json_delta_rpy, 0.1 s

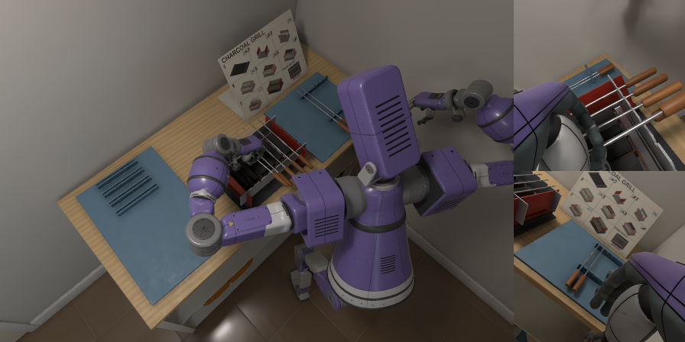R 321 -287 252, 0 0 -100, 82 57 0, 28, tips 15 25 124, 23 69 125, 6 68 125, -10 40 66. L 341 284 157, -8 -20 -98, -47 87 -14, 0, tips 18 -38 107, 19 -52 108, 7 -45 63, -10 -43 56. Base. Camera -234 443 1222, 44 -12 -89, -24 -97 1

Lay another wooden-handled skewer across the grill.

{"left": {"position": {"x": 0.1, "y": 0.0, "z": -8.8}, "rotation": {"roll": 0.2, "pitch": -0.1, "yaw": -0.3}}}
